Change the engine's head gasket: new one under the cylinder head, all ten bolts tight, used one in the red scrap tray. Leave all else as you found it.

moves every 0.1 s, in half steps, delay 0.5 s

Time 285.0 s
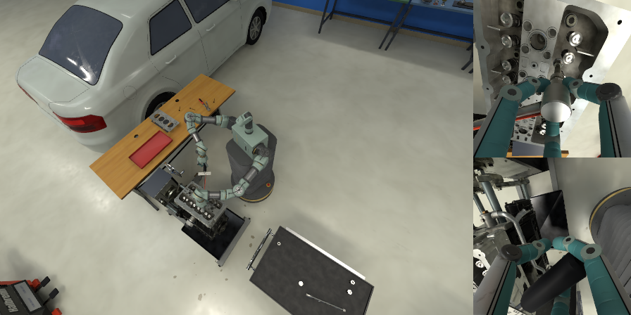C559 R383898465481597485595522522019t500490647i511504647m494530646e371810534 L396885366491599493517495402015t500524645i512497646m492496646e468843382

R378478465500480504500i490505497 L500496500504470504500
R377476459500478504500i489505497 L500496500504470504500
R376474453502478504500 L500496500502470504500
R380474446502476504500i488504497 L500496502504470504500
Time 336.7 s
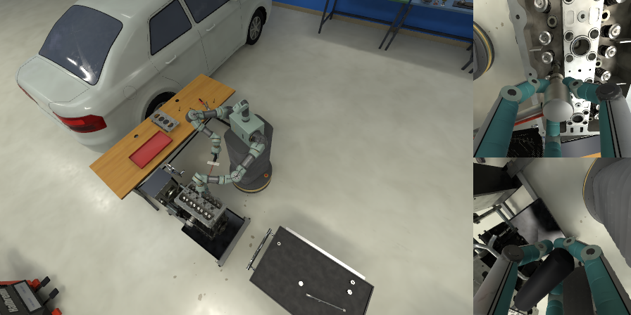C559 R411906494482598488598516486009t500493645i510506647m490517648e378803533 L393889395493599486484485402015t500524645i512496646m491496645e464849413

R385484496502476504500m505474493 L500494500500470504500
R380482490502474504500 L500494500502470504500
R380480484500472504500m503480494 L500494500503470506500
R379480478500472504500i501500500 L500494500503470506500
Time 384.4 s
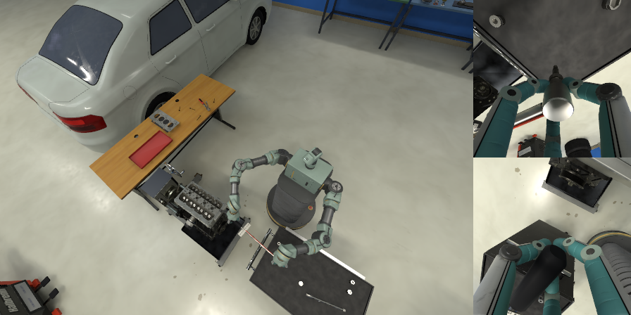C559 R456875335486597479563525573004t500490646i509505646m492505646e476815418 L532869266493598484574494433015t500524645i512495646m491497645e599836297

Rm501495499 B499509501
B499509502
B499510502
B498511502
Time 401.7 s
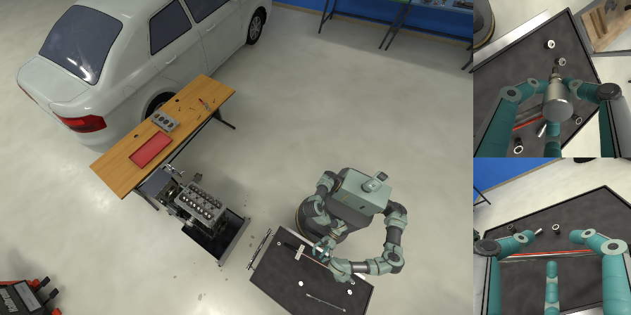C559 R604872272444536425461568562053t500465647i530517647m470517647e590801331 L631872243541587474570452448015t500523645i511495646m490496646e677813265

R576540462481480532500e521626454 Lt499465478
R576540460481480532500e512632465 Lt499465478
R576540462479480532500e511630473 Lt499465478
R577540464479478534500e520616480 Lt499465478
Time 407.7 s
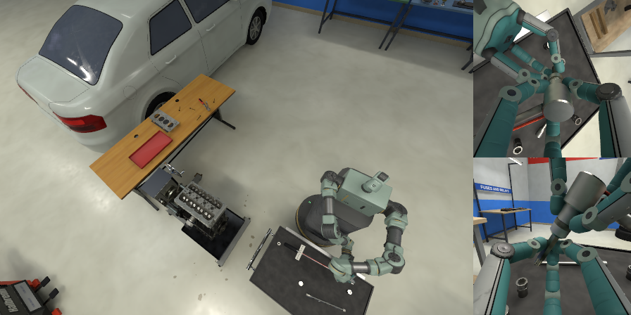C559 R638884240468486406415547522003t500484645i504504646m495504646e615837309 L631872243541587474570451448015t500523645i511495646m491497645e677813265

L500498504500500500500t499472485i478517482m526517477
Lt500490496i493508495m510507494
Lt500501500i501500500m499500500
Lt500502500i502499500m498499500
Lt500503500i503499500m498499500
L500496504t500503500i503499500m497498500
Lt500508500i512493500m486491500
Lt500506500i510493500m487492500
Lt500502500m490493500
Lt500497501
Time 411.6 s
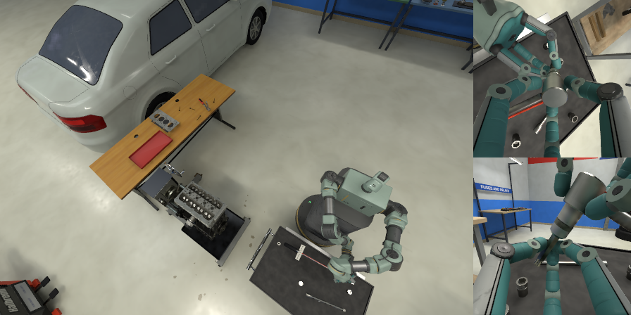C559 R638884240468486406415547522003t500484645i504504646m495504646e615837309 L630867244543587475572451450034t500527647i520488647m480488646e674810268

Lt500488496i483509492m513508493
Lt500479491i473515484m523514484
Lt500482492i477513487m520512487
Lt500479490i475515484m523514484
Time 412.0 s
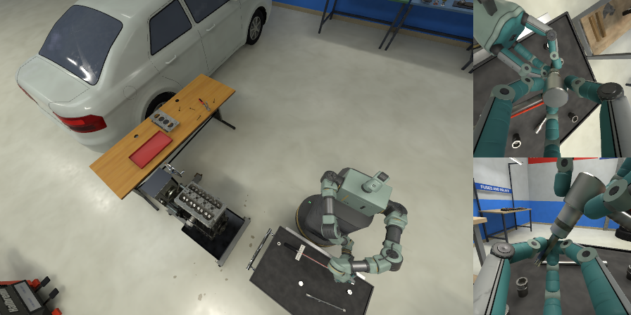C559 R638884240468486406415547522003t500484645i504504646m495504646e615837309 L630867244543587475572451450029t500528647i518489647m484491647e674810268

Lt500476488i472517480m526516480
Lt500473486i468519476m529518476
Lt500470483i465521471m532520472
Lt500468481i463523467m534521468
hold
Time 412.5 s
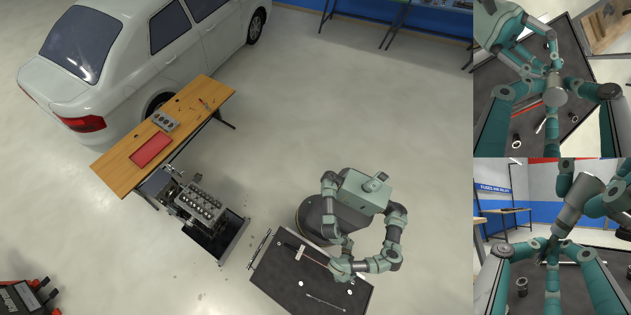C559 R638884240468486406415547522003t500484645i504504646m495504646e615837309 L630867244543587475571451450024t500525646i516490646m487492646e674810268

L499494506
Re492510501 L499492506500500498500m533522469
R500498504e482514504 L497490506
Re480516504 L495490507498500498500
hold
Re490514501 L495486509
R502500504e488520501 L495486509498500498500
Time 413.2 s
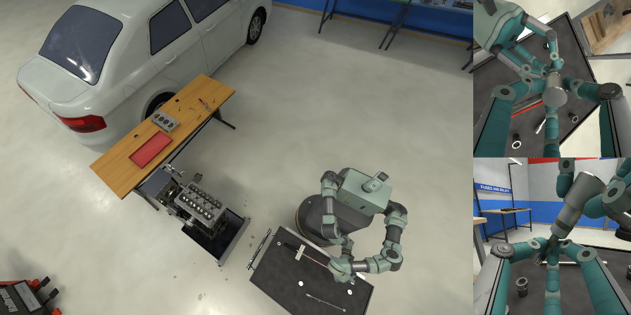C559 R638884240468486406415547522003t500484645i504504646m495504646e615837309 L630867244543587475571451450023t500525645i516490646m488492645e674810268

Re486522501 L497484508
R504506504 L495488507
Re490518503 L495486507
R504504504 L493482507i464524467m533522469
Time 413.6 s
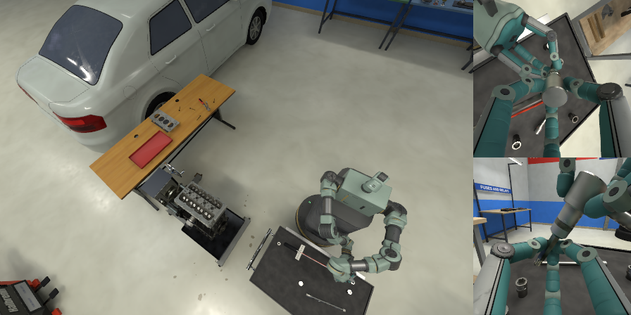C559 R638883240468486406415547522003t500484645i505504646m495504646e612839310 L629867244544586475571450450023t500525645i516490646m488492645e674810269

Re490518503 L493480509498500498500
L493480511
L495486509
R498496504e492506503 L497488506498498498500
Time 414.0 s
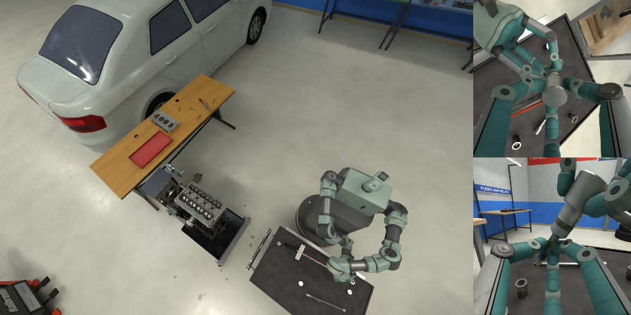C559 R638883240468485406415547521003t500484645i505504646m495505646e609842310 L629866244545586475570449451023t500525646i516490646m488492645e673810269

R498494504e492508503 L497488506
Re485512506 L497490506498500498500
R498492504 L497488506498500498500
Li464525467m532523470
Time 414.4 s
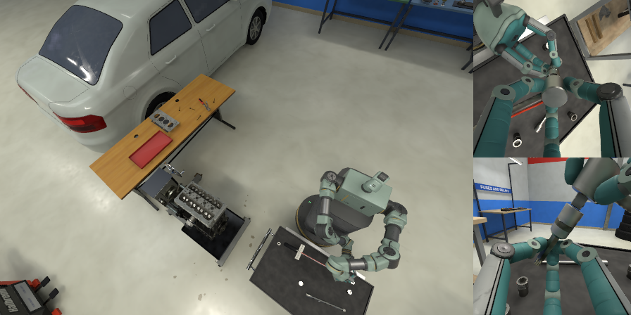C559 R638884240468486406415548522003t500484645i504504646m495504646e608845311 L628864245545585474570448451023t500525645i516490646m488492645e671809271

hold
hold
hold
hold
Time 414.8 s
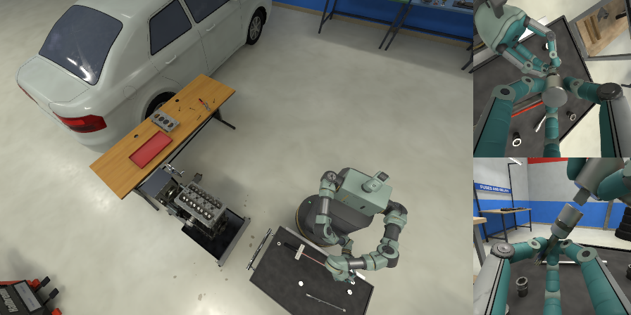C559 R638884241468486406415547522003t500484645i504504646m495504646e606847312 L627863246546585473569447452023t500525645i516490646m488492645e670808272

hold
R502494502
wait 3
R503500512e494512503
R508502521e488524505
R511504529e479538510
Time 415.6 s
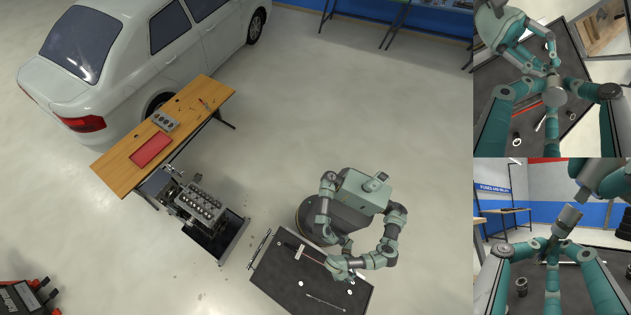C559 R638884241468486406415547522003t500484645i504504646m495504646e605847312 L627863246547584473569446452023t500525645i516490646m488492645e670808273

R511502529e483536510
R511504529e485534510
R511504531e489536509
R516506541e482552516
R518506552e482556518 L502498502m531523471
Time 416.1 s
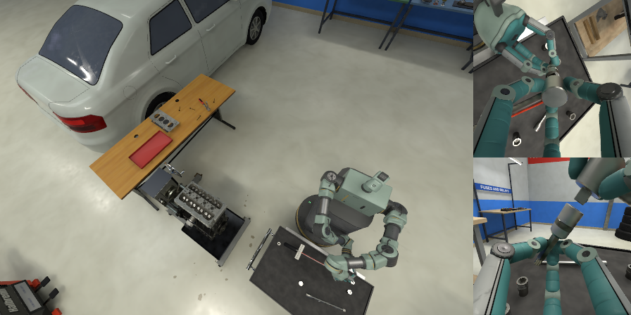C559 R638884242468486406415547522003t500484645i504504646m495504646e605848312 L627863246546584473569447452023t500525645i516490646m488492645e670808273

R518506560e482562522 L508504497499502506500
R515504563500498502500e482558524 L515516492499504512500
R488496558503490512500e455516527 L525530489502504516500
R457486551506482521500 L531544485506502515500
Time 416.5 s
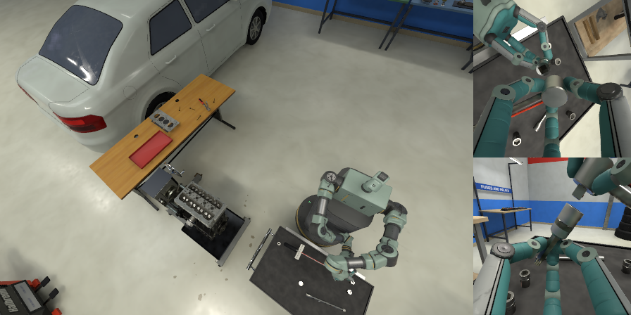C559 R640885246468486406415548522003t500484645i504504646m495504646e602855314 L627863246547584473569446452023t500525645i516490646m488492645e670808273

R430476545509476531500e408402528 L536562480510500517500
R422474546511472533500e407384536 L538574478514500521500
R422474546511472533500e410382546 L540586478515500525500
R422474546513472533500e415382557 L538590478517500524500
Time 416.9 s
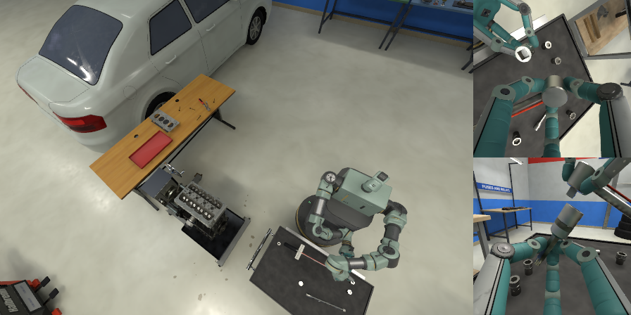C559 R643886256468486406415547522003t500484645i504504646m495504646e599866318 L628864245544586472570448451023t500525645i516490646m487492645e672808271

R424474546513474533500e422380564 L534594480517500524500
R422472546513474533500e426384578 L530594483517498524500
R422474546511474531500e416402601 L525592487514498523500
R428474544511474529500e409430626 L521584490514498521500
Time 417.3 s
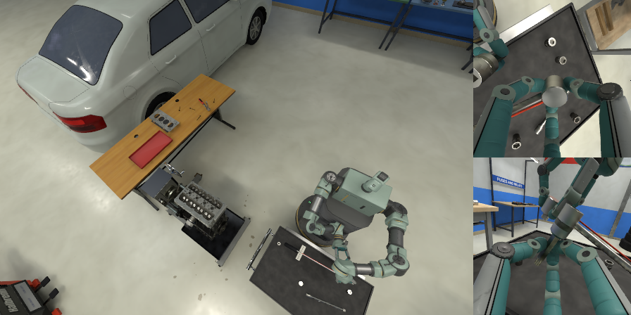C559 R633884265485488402405531511003t500484645i504504646m495504646e581851325 L634876241533592477575460447023t500525645i516490646m487492645e687818258

R451482533508480521500e432460602 L515572492512500519500
Re466482556 L512562495510500517500
R497496506 L510552497507500513500i465526467m530524471
L508542499507500511500
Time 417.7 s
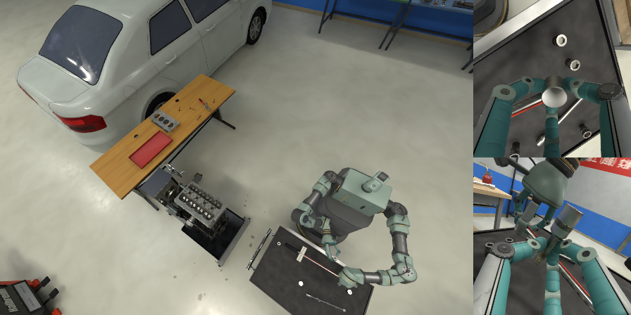C559 R621880271501494400401513498003t500484645i504504646m495504646e571836334 L639891238521597486579475445023t500525645i516490646m487492645e697830251

L506532499505500510500
L504524502505498508500
L504512502
L502506502
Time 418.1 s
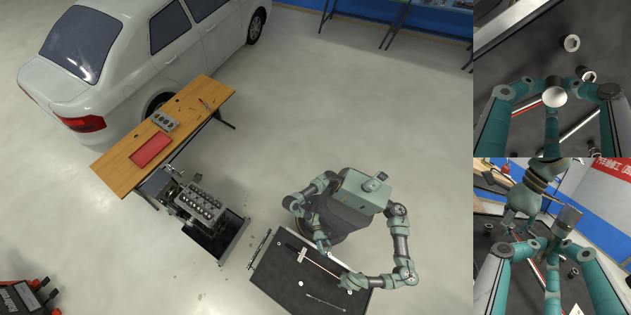C559 R612878277514500401401500486003t500484645i504504646m495504646e558827351 L641906236510599493582488443023t500525646i516491646m488492645e706844248

L502498502500500502500m530523472
hold
hold
hold
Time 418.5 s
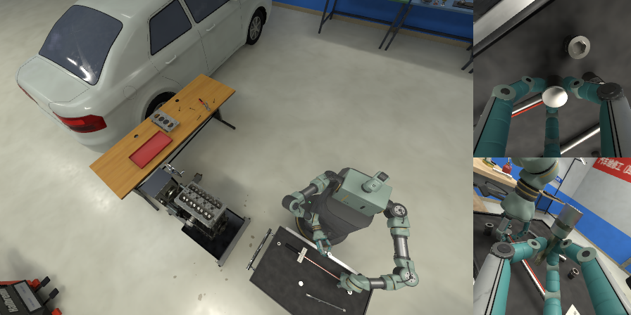C559 R612878277514500401401500486003t500484645i504504646m495504646e558826351 L642913236504600497582495443023t500525646i516491646m487493645e710850247

hold
hold
R502498502
hold
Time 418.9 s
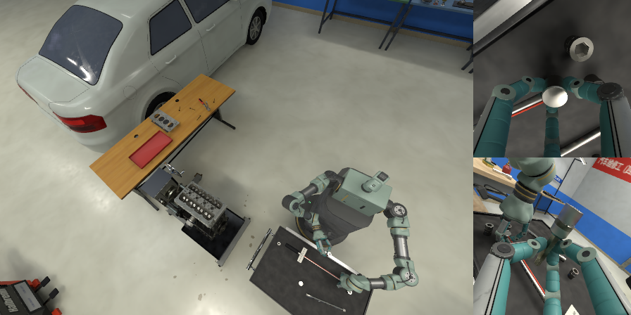C559 R612877277514500401401500486003t500484645i504504646m495504646e558826351 L642914236503600498582496443023t500525646i516491646m487493645e710851247

hold
L502498502t500482493i480515487m517513489
Lt500501500i499500500m501500500
Lt500501500i501499500m499499500
Lt500502500i502499500m498499500
Lt500503499i503499499m497499499
Lt500505500i507496500m491496500
L500498502t500505500i508496500m488494500
R502496502 Lt500502501i505497501m491495501
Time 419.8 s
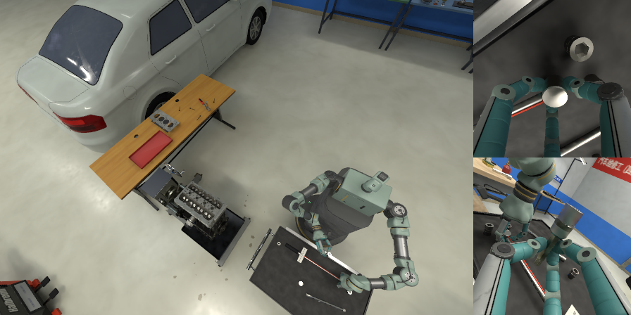C559 R612878277514500401401500486003t500484645i504504646m495504646e558827351 L642914236503600498582496443026t500527646i518490646m486492646e710851247

Lt500498501
hold
L502490502i500499500
L500480502
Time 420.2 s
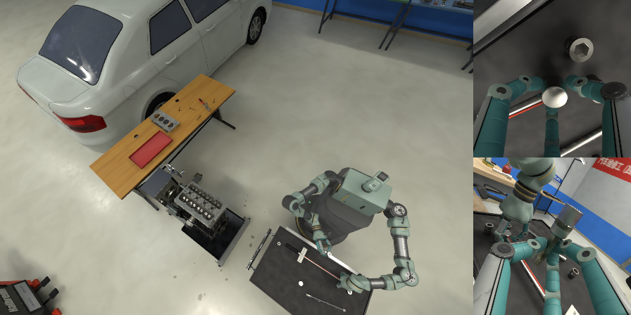C559 R612878277514500401401500486003t500484645i504504646m495504646e558827351 L642915236503600498582497443034t500530646i521489646m483490645e710851247

L500468502
L500462502
L500442504
L502410502
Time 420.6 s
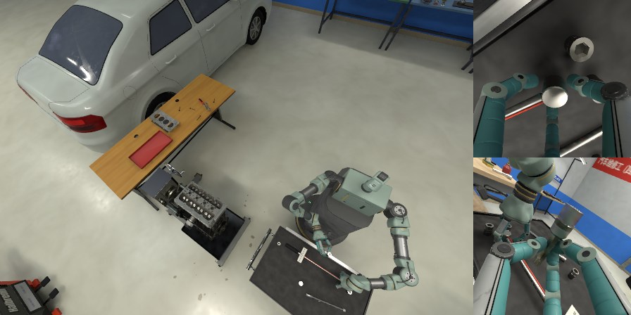C559 R612878277514500401401500486003t500484645i504504646m495504646e558827351 L642915236503600498582497443044t500531647i526486647m474485646e710851247

L502378502
L502362502
L500360504
L500360502
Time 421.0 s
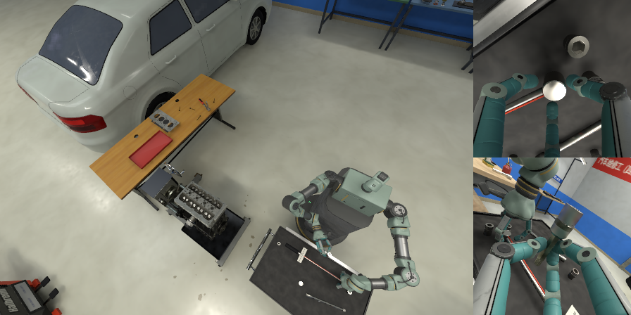C559 R612878277514500401401500486003t500484645i504504646m495504646e558827351 L642911236503600498582497443044t500530647i526485647m474485646e710849247

L500366504500502500500
L497374508500504500500
L488396521502512500500
L478424537502522500500
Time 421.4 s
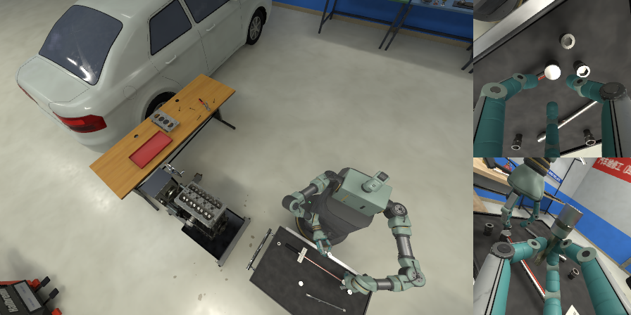C559 R612878277514500401401500486003t500484645i504504646m495504646e558827351 L642893236503600498582497443044t500530647i526485647m474485646e711837247

L467454552502532500500
L460472562502538500500e455500511
L455484569502542500500e451506511
L453488571502544502500
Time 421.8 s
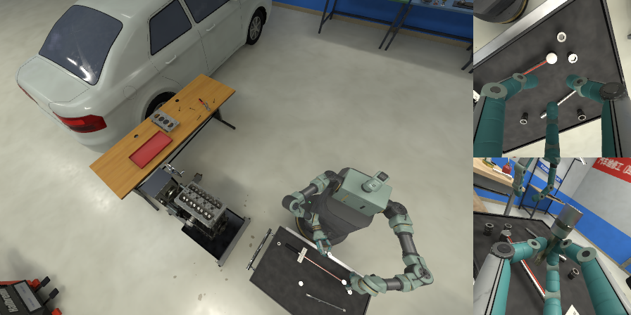C559 R612878277514500401401500486003t500484645i504504646m495504646e558827351 L642870236502600498582497443044t500530647i526485647m474485646e709821250

L453488571502544502500
L455486571504542502500
L455486571504542502500
L455488571504542502500
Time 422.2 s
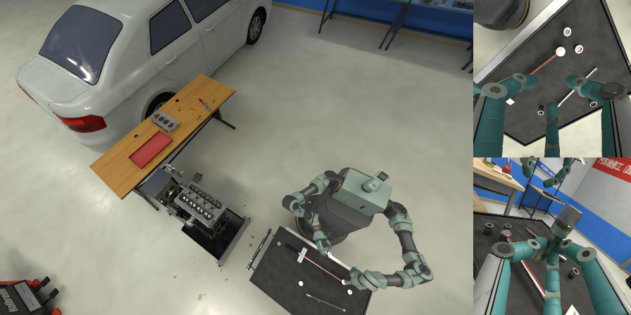C559 R612878277514500401401500486003t500484645i504504646m495504646e558827351 L637860243502600499572497430044t500530647i526485647m474485646e704815253

L455488571502544502500
L455488569502544502500
L455486569502544502500
L455488571502542502500
